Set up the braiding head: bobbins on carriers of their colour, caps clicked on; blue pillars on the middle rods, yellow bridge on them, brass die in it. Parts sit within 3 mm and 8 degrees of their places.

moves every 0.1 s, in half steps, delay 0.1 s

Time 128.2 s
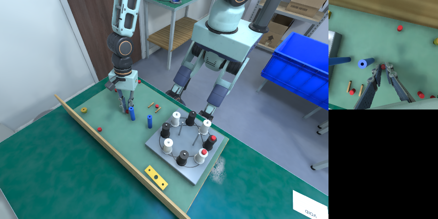C553 R468639347497598480401500516015e499496396

R502420499
R503400497
R505394496
R518402483
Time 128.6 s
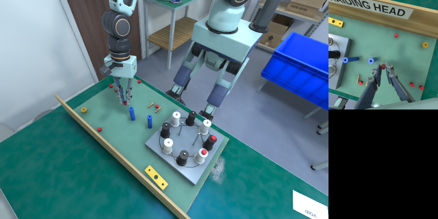C553 R468621347497598480401500516015e506486400

R534414465499502498500
R551434446502504499500
R566460435502508499500
R574484426500508500500
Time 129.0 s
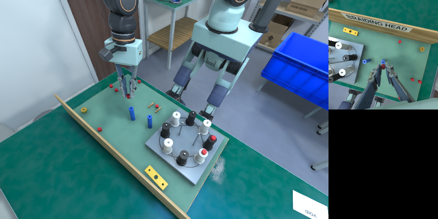C553 R477604338496598481402500519015e517474400

R573498424500506500500
R575502423499506498500
R575504423499506498500
R575504423498506501500
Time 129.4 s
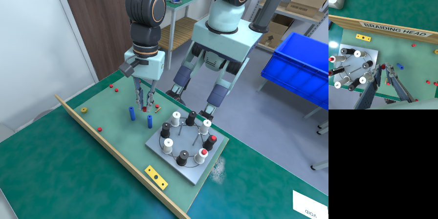C553 R495604320496598481403501525015e528472386

R575504423498508501500
R576504425500508500500
R575504423500506500500
R575502423500506500500
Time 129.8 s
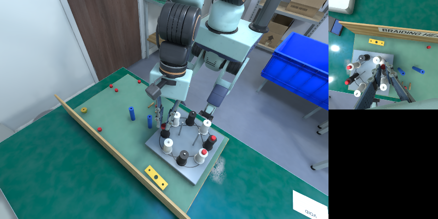C553 R509605306495598481404500529015e535473377

R574502426500506500500
R561510439498506501500
R541526460
R522532478
